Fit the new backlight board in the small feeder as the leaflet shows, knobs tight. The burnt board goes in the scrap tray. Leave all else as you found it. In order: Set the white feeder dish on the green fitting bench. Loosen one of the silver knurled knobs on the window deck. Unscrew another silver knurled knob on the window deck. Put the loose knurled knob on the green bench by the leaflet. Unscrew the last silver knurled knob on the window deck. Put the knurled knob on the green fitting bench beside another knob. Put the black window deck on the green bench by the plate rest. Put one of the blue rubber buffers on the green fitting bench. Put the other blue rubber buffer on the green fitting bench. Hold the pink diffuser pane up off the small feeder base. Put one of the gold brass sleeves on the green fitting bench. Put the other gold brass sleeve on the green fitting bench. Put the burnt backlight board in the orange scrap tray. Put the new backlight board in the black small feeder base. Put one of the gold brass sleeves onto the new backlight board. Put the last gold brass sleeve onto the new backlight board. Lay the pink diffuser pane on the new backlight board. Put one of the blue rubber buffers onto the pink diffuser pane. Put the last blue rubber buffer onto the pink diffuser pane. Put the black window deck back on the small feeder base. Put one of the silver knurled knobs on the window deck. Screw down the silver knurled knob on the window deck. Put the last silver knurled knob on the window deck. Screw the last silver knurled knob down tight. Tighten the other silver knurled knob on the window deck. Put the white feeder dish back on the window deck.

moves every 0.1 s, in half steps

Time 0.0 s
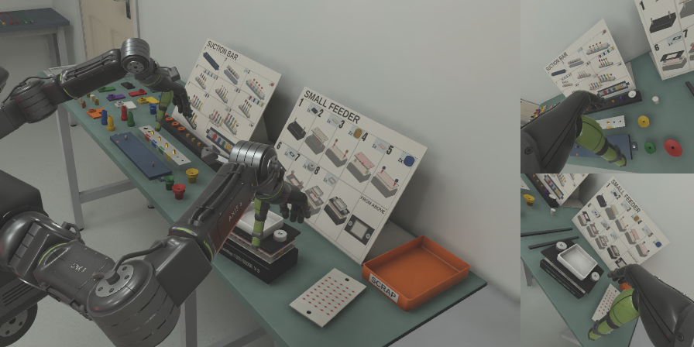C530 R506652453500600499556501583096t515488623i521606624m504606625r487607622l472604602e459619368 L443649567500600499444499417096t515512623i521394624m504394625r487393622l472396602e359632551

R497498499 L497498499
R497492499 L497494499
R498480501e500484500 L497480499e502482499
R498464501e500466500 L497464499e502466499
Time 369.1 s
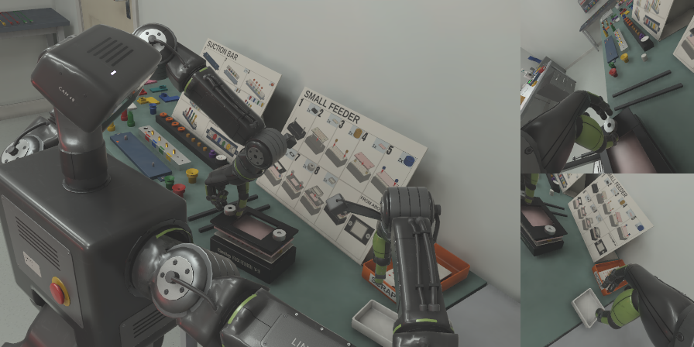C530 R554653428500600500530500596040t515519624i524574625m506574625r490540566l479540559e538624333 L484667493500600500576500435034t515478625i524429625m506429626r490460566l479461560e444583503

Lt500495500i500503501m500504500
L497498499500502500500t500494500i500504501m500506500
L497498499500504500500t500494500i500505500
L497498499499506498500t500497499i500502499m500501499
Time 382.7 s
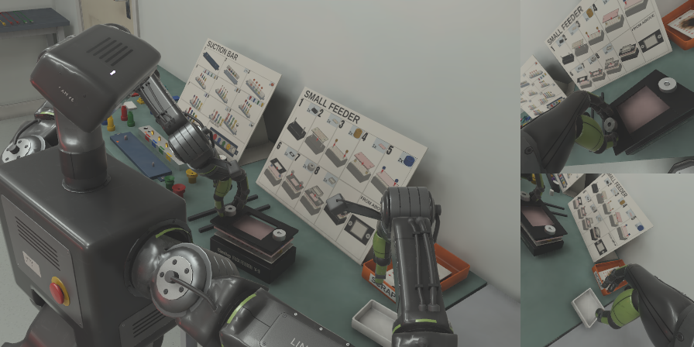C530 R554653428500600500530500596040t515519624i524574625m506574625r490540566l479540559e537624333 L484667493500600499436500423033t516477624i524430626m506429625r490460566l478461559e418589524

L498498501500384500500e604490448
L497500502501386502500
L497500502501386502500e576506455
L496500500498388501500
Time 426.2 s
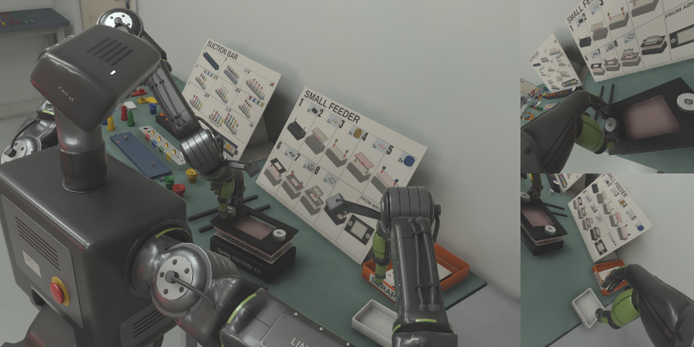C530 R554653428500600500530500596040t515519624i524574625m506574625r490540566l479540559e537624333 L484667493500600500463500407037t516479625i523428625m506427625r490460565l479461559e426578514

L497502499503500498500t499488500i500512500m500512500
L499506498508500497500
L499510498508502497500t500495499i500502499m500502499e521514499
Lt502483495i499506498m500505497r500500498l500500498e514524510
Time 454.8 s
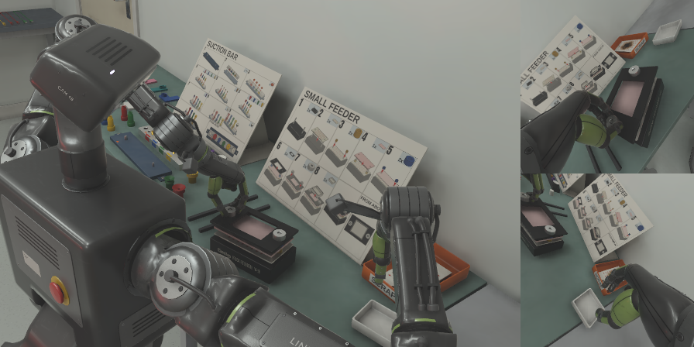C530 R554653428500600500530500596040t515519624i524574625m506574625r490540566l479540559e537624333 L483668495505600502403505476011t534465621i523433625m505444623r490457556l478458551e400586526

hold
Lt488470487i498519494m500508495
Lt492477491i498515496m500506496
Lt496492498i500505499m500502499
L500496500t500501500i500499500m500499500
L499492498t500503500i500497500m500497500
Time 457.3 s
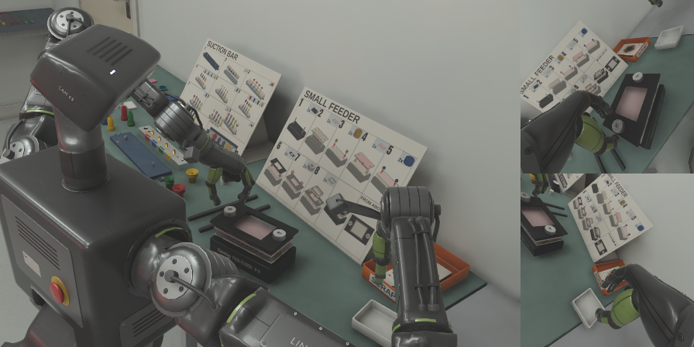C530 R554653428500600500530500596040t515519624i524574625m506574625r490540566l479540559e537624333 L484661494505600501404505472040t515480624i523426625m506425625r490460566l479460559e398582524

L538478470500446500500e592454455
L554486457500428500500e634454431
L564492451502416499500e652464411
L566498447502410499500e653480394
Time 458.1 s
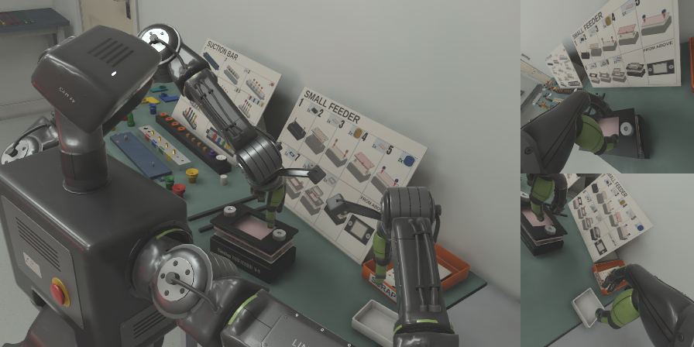C530 R554653428500600500530500596040t515519624i524574625m506574625r490540566l479540559e538624333 L509658474501600504485505401040t515480624i523426625m506425625r490460566l479460559e449580495

L522502479502464499500e550550478
L511500491502482499500e526528489
hold
hold
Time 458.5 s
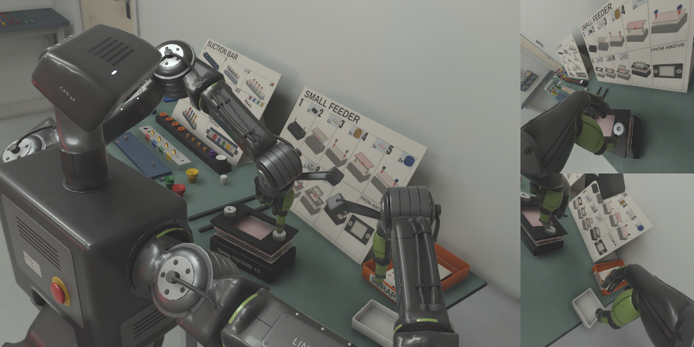C530 R554653428500600500530500596040t515519624i524574625m506574625r490540566l479540559e538624333 L511659472500600505497505400040t515480624i523426625m506425625r490460566l479460559e456587492

hold
L499510498
L500520496e510526505
L500530496e515542512
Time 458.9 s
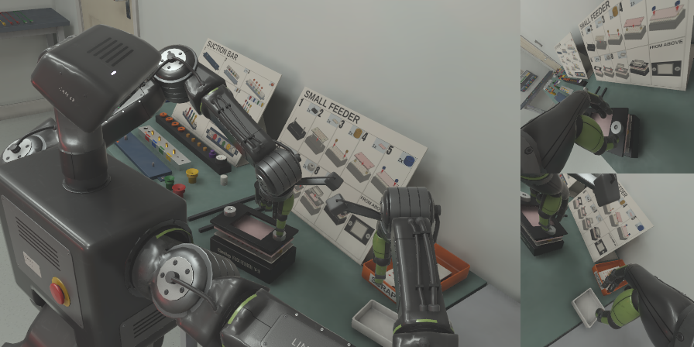C530 R554653428500600500530500596040t515519624i524574625m506574625r490540566l479540559e538624333 L511662472500600505497505400040t515480624i523426625m506425625r490460566l479460559e457590493

L497534499e514546515
L498532501e512538512
L497524499e508530509
L497512499e505518504
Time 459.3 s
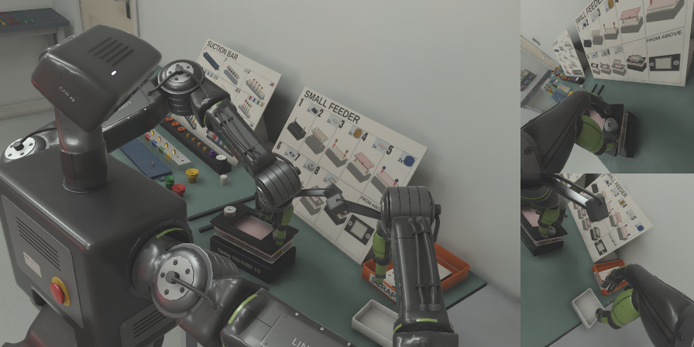C530 R554653428500600500530500596040t515519624i524574625m506574625r490540566l479540559e538624333 L511667472500600505497505400039t515479624i523426625m506425625r490460566l479460559e459598496

Lt500501500
hold
hold
L497506502500502500500t500490501i500511500m500511500
Le503516505
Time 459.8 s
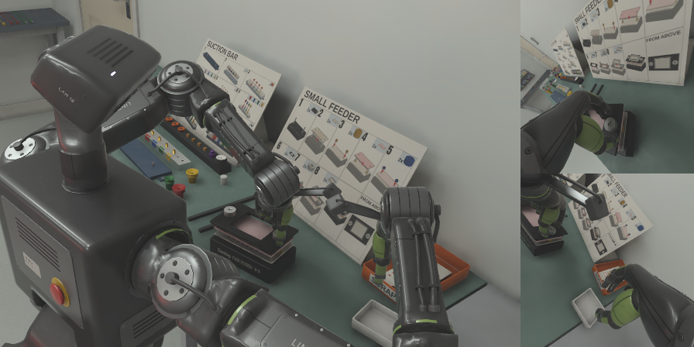C530 R554653428500600500530500596040t515519624i524574625m506574625r490540566l479540559e538624333 L511667471501600504496504400031t515478625i524432626m506431625r490460566l479460559e459598496

L497504502t500490500i500511500m500512500
Lt500494500i500500499m500499500e507522503
L498506501501502502500t500494499i500499499m500498499
L497506499501504502500t501485496i499509498m500508497r500500499l500500499e505522504
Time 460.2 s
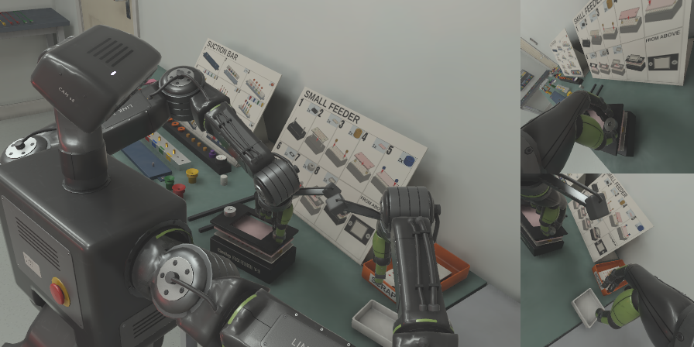C530 R554653428500600500530500596040t515519624i524574625m506574625r490540566l479540559e538624333 L511667472500600504495504400024t515472625i524433625m506433625r490460566l479460559e459602498

L496506500503504501500t503472489i498518495m499516494r500500497l500500498e505522504
L497506502502510499500t505462482i496524492m499521491l501500497e501518509
L497506502500536500500r500500497e489514523
L497504502501566502500m500520491r500500497l501499498e472518546
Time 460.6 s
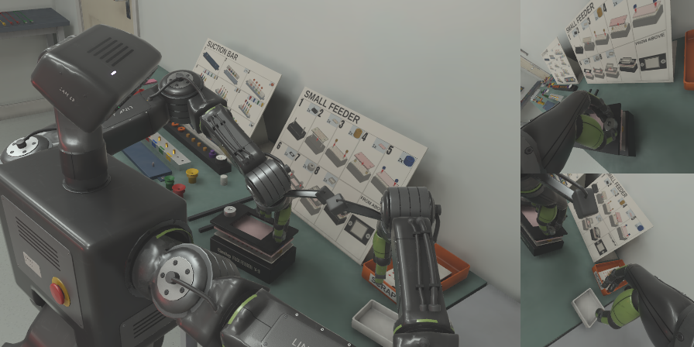C530 R554653428500600500530500596040t515519624i524574625m506574625r490540566l479540559e538624333 L511667472501600505483505402018t516469624i523436626m505436625r490460563l479460556e458605502

L496504500501580502500t503464482i498523491l500500498e460522557
L498504501500584500500m500518492r500500497l500500498
L501504497500586500500t496465483m499516492l500500498e445518560
L502504496500580500500t494466485i495521492m499515493r500499497l500499498
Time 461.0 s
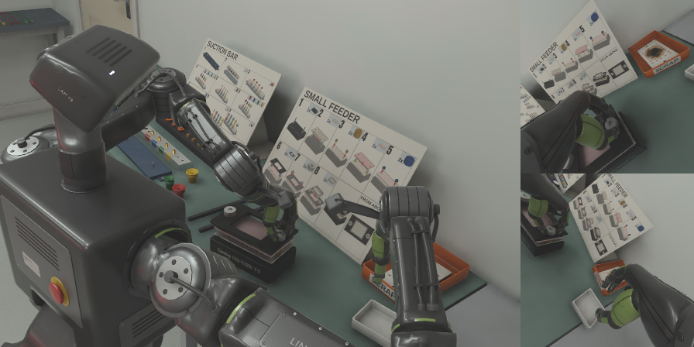C530 R554653428500600500530500596040t515519624i524574625m506574625r490540566l479540559e538624333 L511667472504600504426505433016t522469624i527436626m504439624r490460559l479460553e447608515

L500504496500552500500t493469486i495520492m500514493l500499498
L501502497500522500500t492471488i495519493m502513495r500499498l500499498
Lt491472488i495519493m502512495r500499499
Lt491473489i495518494r500499499l500499499
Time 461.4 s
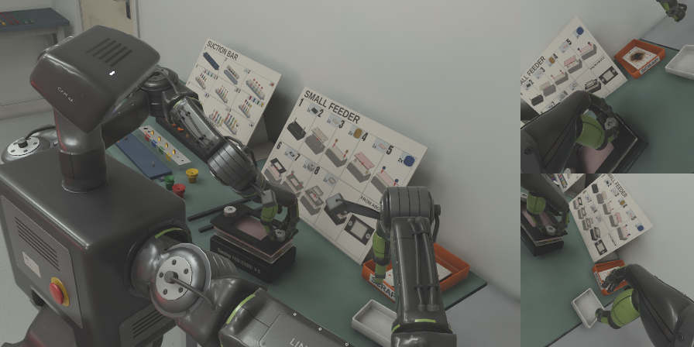C530 R554653428500600500530500596040t515519624i524574625m506574625r490540566l479540559e537625333 L511667472504600503417505445017t522469624i526436626m504438625r490459557l478459551e443609519

L500502496498500501500t495480493i496513496m501509496
L500500496495488503500t497493498i499505499m501503499
L501498497493472507500t501501500i501499500m500499500r500501501l500501501
L501498497491438505500t501503500i501497500m500497500
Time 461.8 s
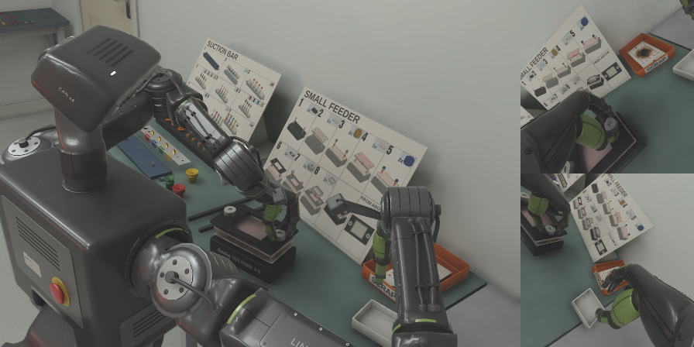C530 R554653428500600500530500596040t515519624i524574625m506574625r490540566l479540559e537625333 L511667472501600501423502436019t521471624i526436626m504437625r490459557l478458551e445610517

L501498497497406502500t501504500i501495500m500495500e565502438
L499498498500390500500t497508500i499491499m501490500r500500502l501501503
L497498499502394499500t495506500i498493499m501490500r500499504e557492429
L496498500502432499500t495504500i497497499m501495500r500500504
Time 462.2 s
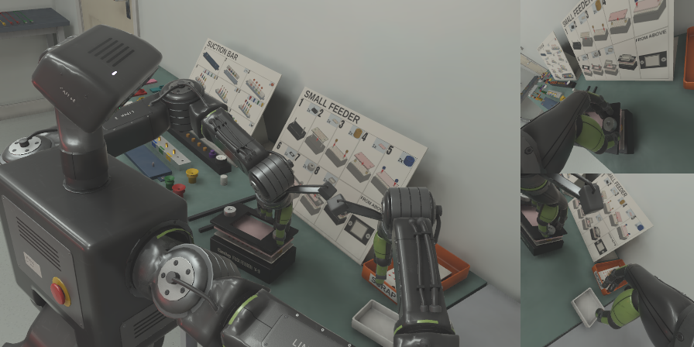C530 R554653428500600500530500596040t515519624i524574625m506574625r490540566l479540559e538624333 L512667472500600500492500400037t518478624i525427625m505426625r490459560l478460554e458610504

Lt497501500i498500500m501500500l500500502e512486478
Lt498500500r500500502
L498496501500500500500r500500502l500500502
Lr500500502
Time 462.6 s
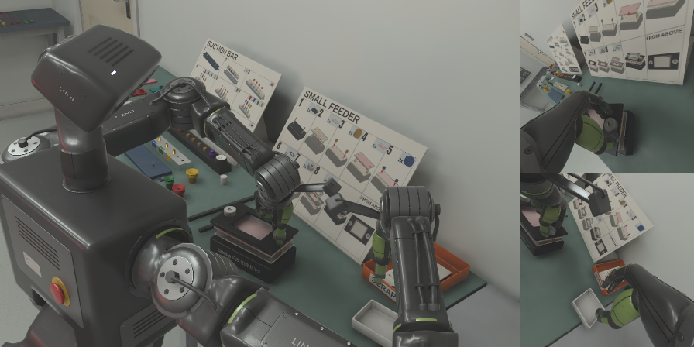C530 R554653429500600500529500596040t515519624i524574625m506574625r490540566l479540559e538624333 L511667472500600500497500400036t516479624i524428625m506427625r490459563l478460557e459608502

L497498499r500500502l500500502
Lt499495500i500505500m500505500r500501503l501501503
L496502500504500500500t499489500i500511500m500511500
L497504499510502501500t500489500i500511500m500511500
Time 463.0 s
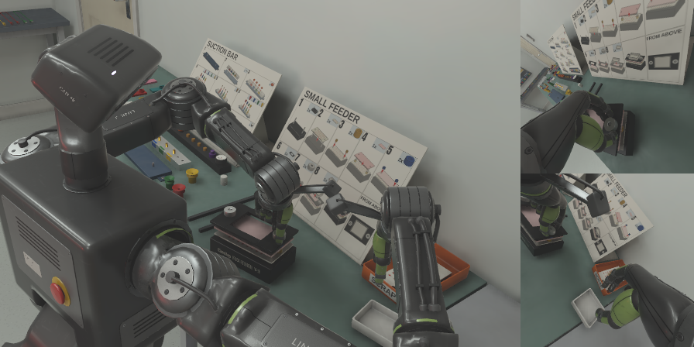C530 R554653428500600500530500596040t515519624i524574625m506574625r490540566l479540559e538624333 L511667472500600502496502400024t515473624i524434626m506434625r490460566l479461560e459608501

L497502499509502499500t501492498i499503499m500503499r500500499l500500499
Lt502479493i498508497m500507496r500500497l500500498
Lt504467485i497516493m499514492l500500497
L498504501501502502500t504465484i497518493m499516492r500500497
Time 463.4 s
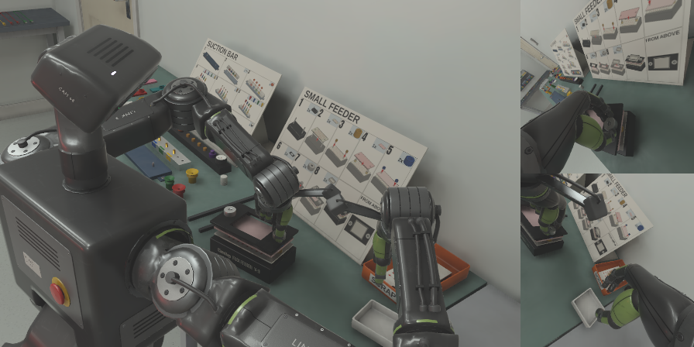C530 R554653428500600500530500596040t515519624i524574625m506574625r490540566l479540559e538624333 L511667471501600505495505400019t515469623i524435625m506435624r490460564l479461557e460608500

L497502502501504502500t505465484i497520493m499518492r500500497l501499497
L498502504500510500500r500500497
L497502502500536500500r500500497l501499498
L495502503500564500500r500500497l500500498
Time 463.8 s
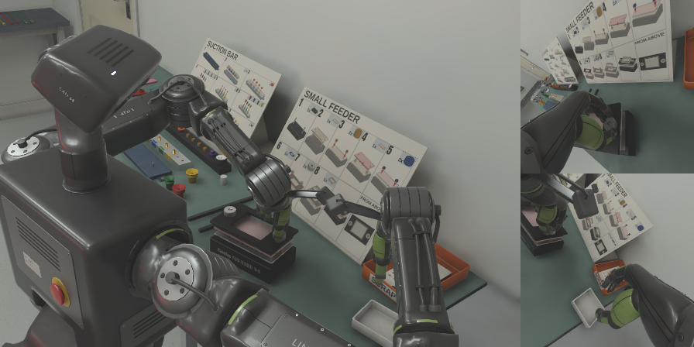C530 R554653428500600500530500596040t515519624i524574625m506574625r490540566l479540559e538624333 L511667471501600504483504402018t516469623i523435625m504436624r491460560l479460555e458607502

L497502502501580502500
L498502501503584501500t499466484i498521492m501515493r499499498l500500498
L500502500500586500500e445516560
L502502499500580500500t492467484m502512494r500499499l500499499
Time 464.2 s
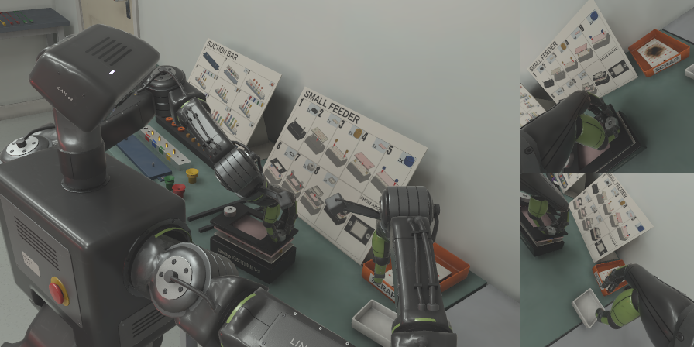C530 R553653428500600500529500596040t515519624i524574625m506574625r490540566l479540559e538624333 L510668472503600503426504433016t524468623i523434625m504440624r490460558l479460552e447607514

L502502496499552498500
L501502494499522498500t490467484r500499499l500499499
L503502493
Lt488467484r499499499
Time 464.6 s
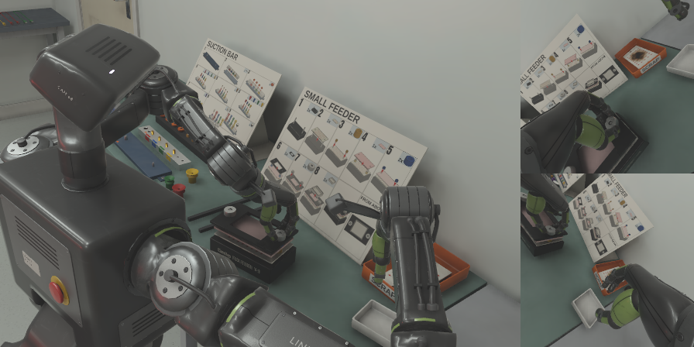C530 R554653428500600500530500596040t515519624i524574625m506574625r490540566l479540559e537624333 L510667473504600503417505444016t524468623i524434625m505439624r490459557l478459551e443608519

L503502493500502500500t495474490i498517495m500509496
L503498493495490503500t496491498i499506499m500503499r501500500
L504496495493472507500t501501500i500499500m500499500r501500500
L504496495493438504500t501503500i500497500m500497500
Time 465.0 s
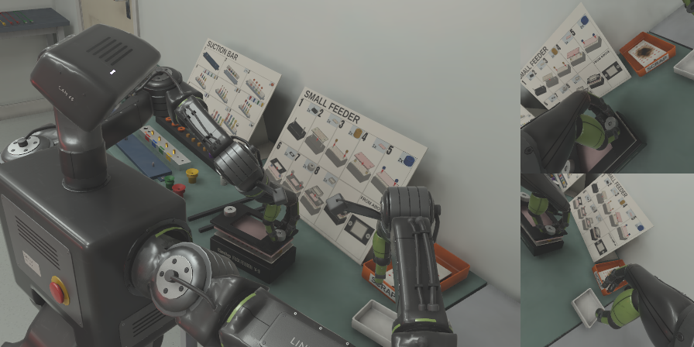C530 R554653428500600500530500596040t515519624i524574625m506574625r490540566l479540559e537624333 L511667472500600500427500431020t523471624i524433626m504438624r491458557l478459551e445608517

L502498496497406499500t502504500i500494500m500495500e564502439
L501498497499390498500t497508500i500493500m501491500r499500503l500501504
L497496499500396500500t493507501i500497500m501491501r499501504l500501503
L496496500500434500500t493504501m502494501r500501507l500502506
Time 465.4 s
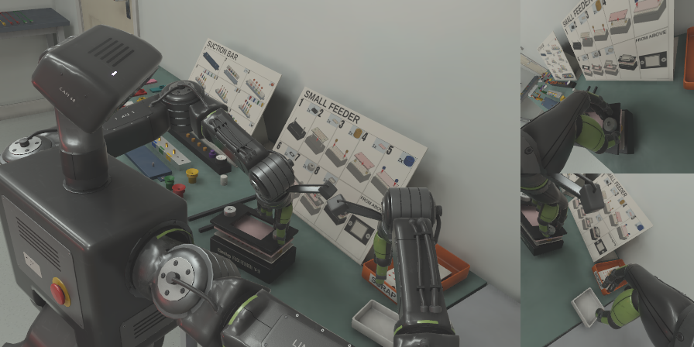C530 R554653428500600500530500596040t515519624i524574625m506574625r490540566l479540559e538624333 L511667471500600499492499400036t519478624i524427626m505428625r490459560l478460554e458611504

L497498502502474499500t495501501m501499501r500501505
L497498502t497500500r500500504l501501504
hold
Lr500500502
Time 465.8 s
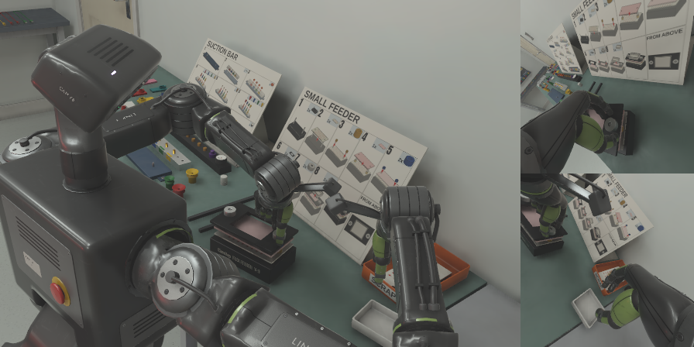C530 R554653429500600500529500596040t515519624i524574625m506574625r490540566l479540559e538624333 L511667472500600500497500400036t516478625i524428626m506428626r490460565l479461559e459612502

Ll500500501
hold
L499498498
hold
L497498499
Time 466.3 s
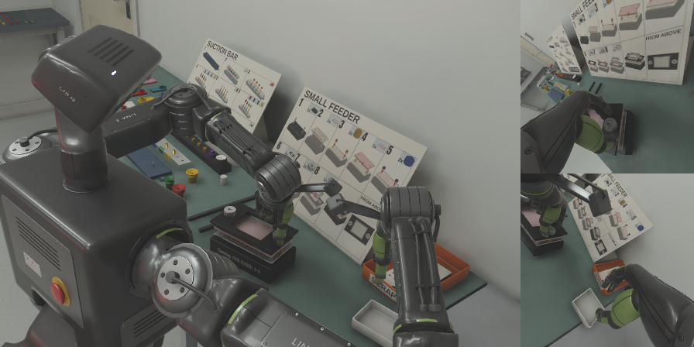C530 R554653428500600500530500596040t515519624i524574625m506574625r490540566l479540559e538624333 L511667472500600500497500400036t515478625i524428626m506428626r490460566l479461560e459612502

hold
hold
L496500500504500500500t500488500i500512500m500512500
L494504501510502501500t500490498i499505499m500505498r500500499l500500499
L496502500509502499500t500496500i500505500m500504500r499500500l501500500
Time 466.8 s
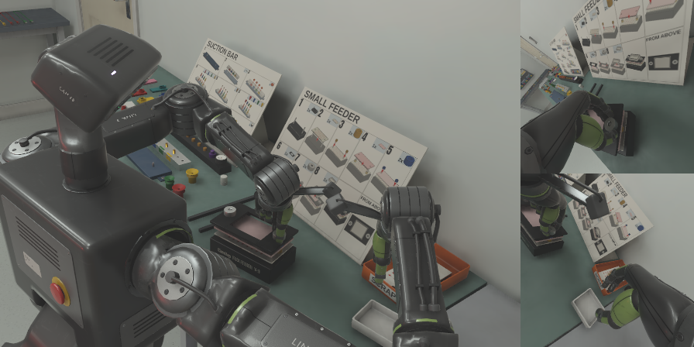C530 R554653428500600500530500596040t515519624i524574625m506574625r490540566l479540559e538624333 L511667472500600504496504400023t516472624i524433626m506434625r490460566l479461559e460611501

L496504500t500498499i499504499m500502499
Lt501483495i499512497m500511497r500500499l500500499
L497504502501502502500t503469488i497519494m499517493r500500497l500500497
L497504502501504502500t504462483i497522492m499519491
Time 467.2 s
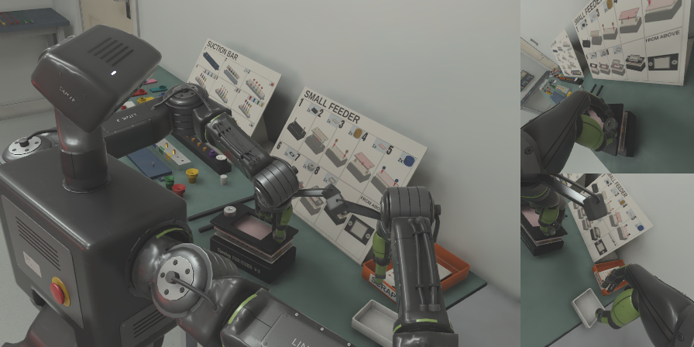C530 R554653428500600500530500596040t515519624i524574625m506574625r490540566l479540559e538624333 L511667472501600505495505400019t516470624i524436625m506436625r490460564l479461558e460611501

L497502502500510500500t504463483r500500497l501499497
L497502502500536500500r500500497e484484517
L497504502501566502500l501499498
L497502502501582502500t502464483r500500497l500500498
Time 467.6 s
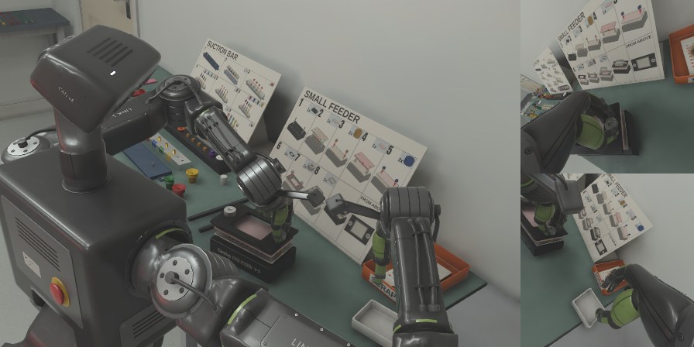C530 R554653428500600500530500596040t515519624i524574625m506574625r490540566l479540559e538624333 L511667472502600505463505407017t522469623i526436626m505439624r490460561l479460555e456609506

L498502501500584500500
L501502497500584500500t494465483i495522491m501514493r500499497l500500498e445494552
L502502496500580500500t490468485m501512494l500499498
L502502496500554500500t486470486m502510495r500499498
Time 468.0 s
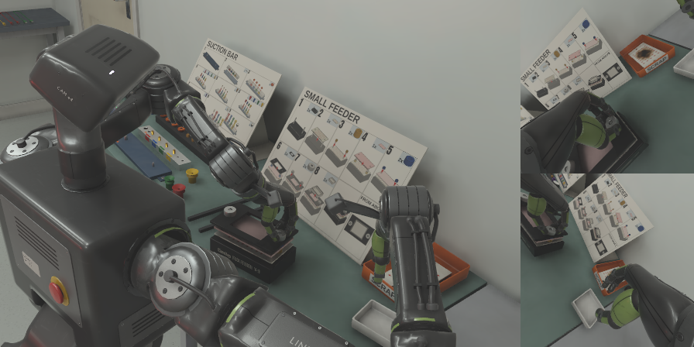C530 R553653429500600500529500596040t515519624i524574625m506574625r490540566l479540559e537624333 L510668473504600503419505441014t528466623i525434626m504442623r490459558l478459552e444607517

Lt484474489i495521492m502508496r500499499l500499499
Lt483474489r500499499l500499499
L502502492t481475489i496520492m502507496r500499499
L502500492497502499500t488480493i498516495m501505498
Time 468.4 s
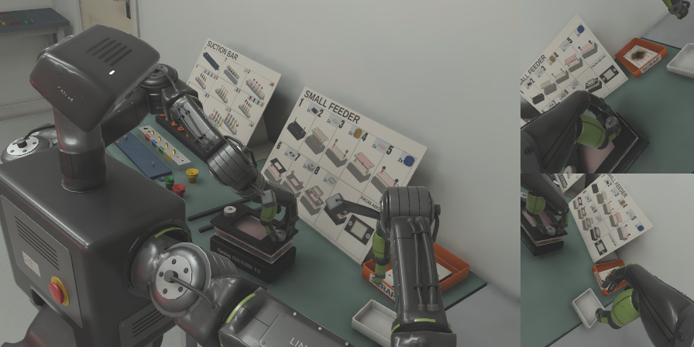C530 R554653428500600500530500596040t515519624i524574625m506574625r490540566l479540559e537624333 L510667473504600504417505444015t527467623i525434626m504441624r490458556l478458551e443608518

L503498493495490503500t494494499i499506499m501502499
L505496492491472505500t501501500i500499500m500499500r500501501l500501501
L503496493493438504500t501503500i499497500m500497500e546494457
L504496495496408500500t501504499i500495500m500495500
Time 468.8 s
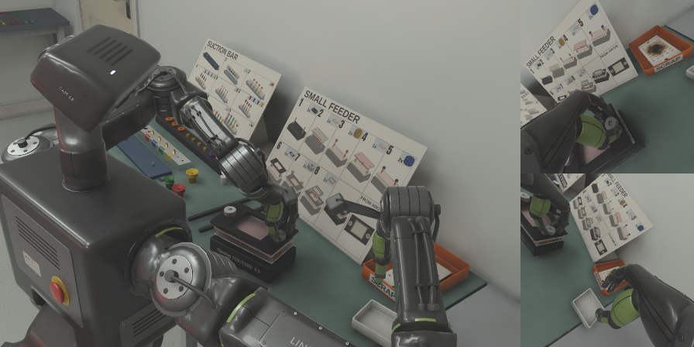C530 R554653428500600500530500596040t515519624i524574625m506574625r490540566l479540559e537624333 L511667472500600500440500420021t528470623i525432626m504438624r490459557l478459552e448607514

L502496496499392498500t494509500i499492499m501490500r500501504l500500502
L499496498500394500500t491508501i499496499m501489500l501501503e557516436
L496496500502432499500t491506502i499499500m503491501
Lt494502501m502497501r500499504l501502503
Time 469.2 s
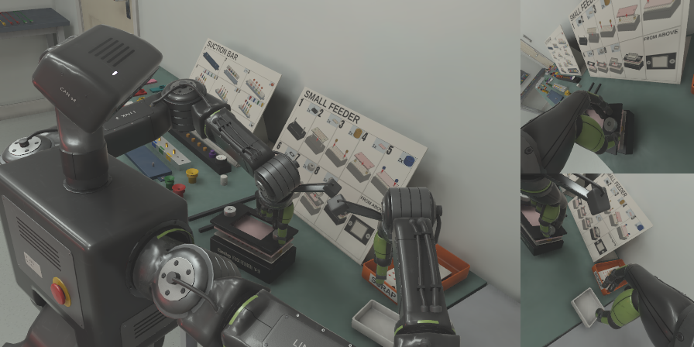C530 R554653428500600500530500596040t515519624i524574625m506574625r490540566l479540559e538624333 L511667471500600500495500400037t520478624i524426625m505426625r490460561l478460555e459609502

L495498503500496500500t496500500i500501500m501501501r500500504l501502503
Lr500500504
L497500499t498493500i500507500m500505500l500499503
L497504499506502499500t499489500i500512500m500512500l500499502
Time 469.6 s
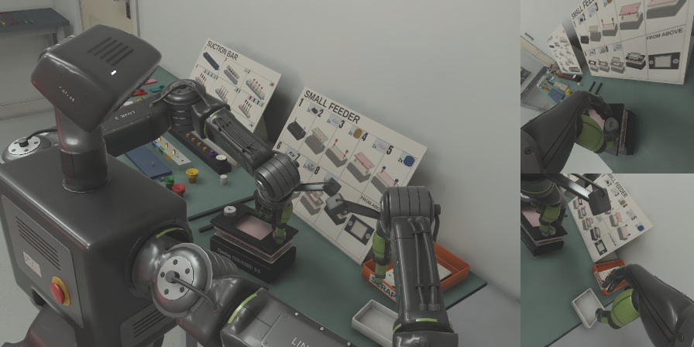C530 R554653428500600500530500596040t515519624i524574625m506574625r490540566l479540559e538624333 L511667472500600500497500400030t515475624i524431626m506430625r490460565l479461559e459610502

L497506499511502498500t499497500i500504500m500503500
Lt501491497i499503498m500505498r500500499l500500499
L497506502504500502500t502476492i498510496m500509495r500500497l500500498
Lt504464484i498518493m499517492l501500497
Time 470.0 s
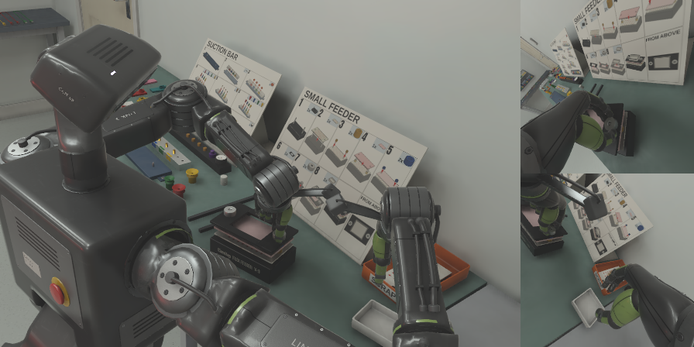C530 R554653428500600500530500596040t515519624i524574625m506574625r490540566l479540559e538624333 L511667472500600505496505400021t515470623i523434625m506435624r490460564l479461558e460609501

L496504505503502501500i498518494r500500497
L496504505502504499500t504465484i497520493m499517493r500500497l501499497
L496504505500510500500
L496504505501536502500r500500497l500500498
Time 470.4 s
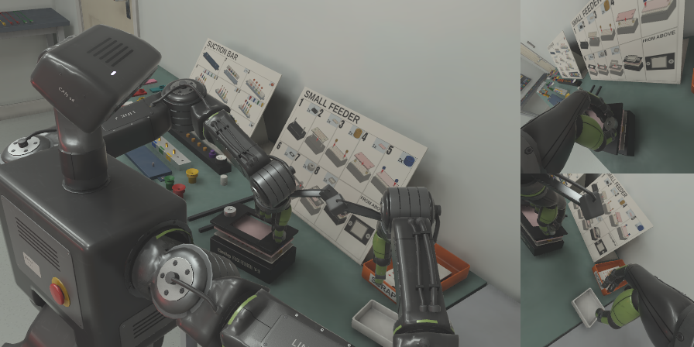C530 R554653428500600500530500596040t515519624i524574625m506574625r490540566l479540559e538624333 L511667471501600505492505400019t516469623i523434625m505436624r491460561l479460555e459609502

L498504504501566502500l500500498
L498504504500580500500t502466484m501515493r500499497l500500498
L499504503500584500500
L503504501501586502500t495466484i498522492m501511495l500499499e446514557
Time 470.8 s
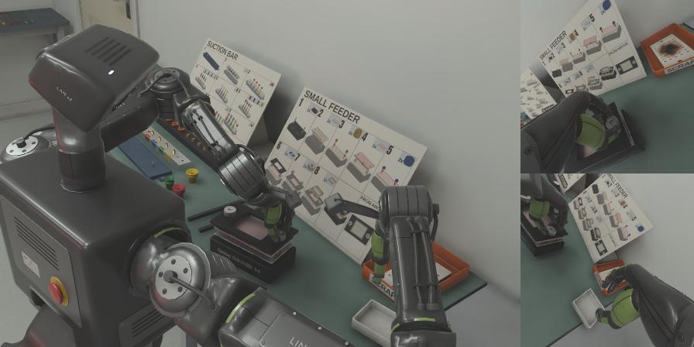C530 R553653429500600500529500596040t515519624i524574625m506574625r490540566l479540559e538624333 L510668473503600504437505423015t527468622i523433625m505442623r491459557l479460552e450607512

L505502497500580500500t490467484i498523491m501509495r499499499l500499499
L504502495499552498500
L505502492501524497500t484469485i498524491m501505496r499499499l500499499
Lt482469485m501505497r500499499
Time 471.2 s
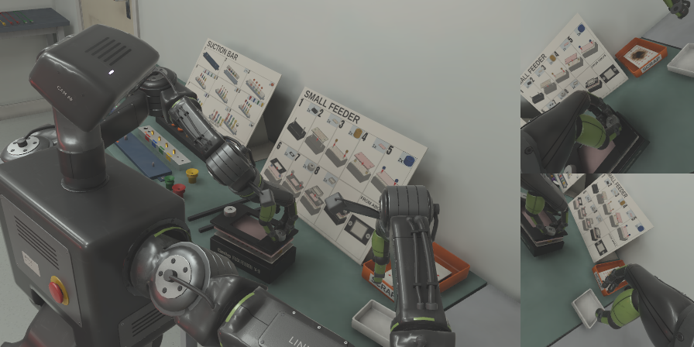C530 R553653429500600500530500596040t515519624i524574625m506574625r490540566l479540559e537625333 L510668473504600503417505444013t530466622i522433625m504444622r490458556l478459551e442609519

Lt481469485
hold
L506500491498500501500t487479492i499516495m501503498
L506498491494488506500t496495499i500504499m500501499
